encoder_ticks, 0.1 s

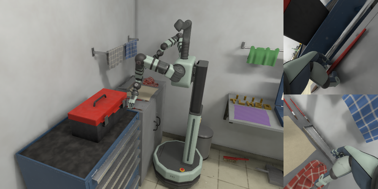R joints 154 50 38 138 56 9 -13, 428 -234 1090, 0 0 -100, 100 0 0, 81, tips 13 -10 103, 18 89 104, 3 90 105, -11 90 102. L joints 115 11 24 113 64 -1 84, 413 303 899, -1 1 -100, -4 -100 0, 14, tips 14 -21 91, 14 -58 92, 5 -37 62, -9 -34 56. Torso joints 797. Base. Camera -168 1622 1734, 31 -84 -44, -94 -35 2
3805,2615,2477,3618,2689,2156,1902,81,13,-10,103,18,89,104,3,90,105,-11,90,102,3359,2177,2320,3333,2771,2031,3006,14,14,-21,91,14,-58,92,5,-37,62,-9,-34,56,797,0,0,2048

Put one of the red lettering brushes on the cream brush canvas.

3804,2615,2477,3618,2689,2156,1902,81,13,-10,103,18,89,104,3,90,105,-11,90,102,3354,2176,2319,3330,2770,2033,3007,14,14,-21,91,14,-58,92,5,-37,62,-8,-34,56,797,0,0,2048
